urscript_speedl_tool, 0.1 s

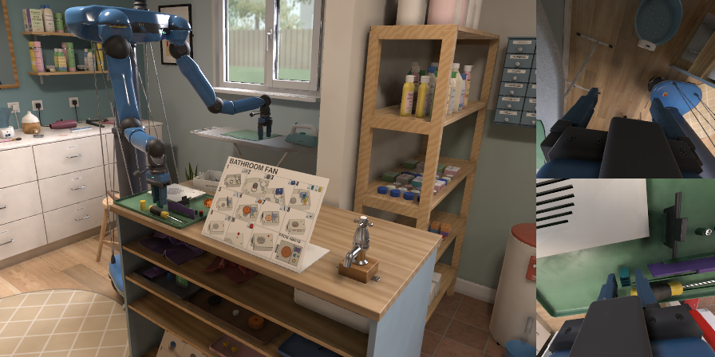R -435 601 1572, 0 100 0, 80 0 -60, 34. L -11 518 2523, 0 100 0, -47 0 -88, 94. Base. Camera 639, 1 30 95, 100 -2 0

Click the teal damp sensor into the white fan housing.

speedl(in_tool([0.005, -0.005, -0.002, 0.00, 0.00, 0.00]), a=5) # right
rq_move(255) # right
speedl(in_tool([0.000, 0.000, 0.000, 0.00, 0.00, 0.00]), a=5) # left
rq_move(0) # left
set_base([0.000, 0.000, 0.00])
